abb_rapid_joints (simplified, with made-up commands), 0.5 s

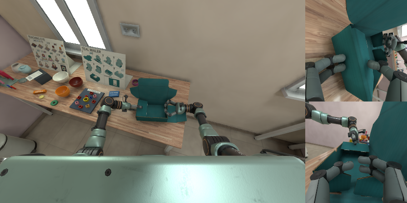R joints 17 8 49 94 -91 -32, 484 -84 79, 6 100 -8, 99 -4 16, 9, tips 0 -14 130, 12 12 130, -12 13 131. L joints 8 7 80 61 -80 69, 498 102 53, 18 -79 -59, -32 -61 73, 45, tips 0 32 130, 12 -30 131, -12 -30 130. Torso joints 740. Base. Head 0 57. Camera 119 1 739, 54 0 -84, 0 -100 0
T_ROB_R: MoveAbsJ [17.4,8.4,49.5,93.6,-90.7,-32.1], v10, fine, tool0;
T_ROB_R: g_MoveTo 9.0;
T_ROB_R: Set_thumb [0.0,-13.6,129.7];
T_ROB_R: Set_index [11.5,11.8,130.4];
T_ROB_R: Set_middle [-11.5,13.2,131.3];
T_ROB_L: MoveAbsJ [7.9,7.0,80.4,60.7,-79.8,69.2], v10, fine, tool0;
T_ROB_L: g_MoveTo 45.2;
T_ROB_L: Set_thumb [0.0,32.4,129.9];
T_ROB_L: Set_index [11.5,-29.9,130.6];
T_ROB_L: Set_middle [-11.5,-30.0,130.4];
Set_torso [740.5];
Set_base [0.0,0.0,0.0];
Set_head [0.0,57.4];

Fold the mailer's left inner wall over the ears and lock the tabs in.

T_ROB_R: MoveAbsJ [18.0,8.4,46.1,93.9,-91.1,-33.7], v30, fine, tool0;
T_ROB_R: g_MoveTo 14.0;
T_ROB_R: Set_thumb [0.0,-19.0,132.0];
T_ROB_R: Set_index [11.5,11.9,130.3];
T_ROB_R: Set_middle [-11.5,12.4,131.3];
T_ROB_L: MoveAbsJ [4.9,3.1,85.6,48.7,-76.2,71.3], v100, fine, tool0;
T_ROB_L: g_MoveTo 40.5;
T_ROB_L: Set_thumb [0.0,30.4,128.9];
T_ROB_L: Set_index [11.5,-26.9,129.6];
T_ROB_L: Set_middle [-11.5,-26.9,129.4];
Set_torso [739.4];
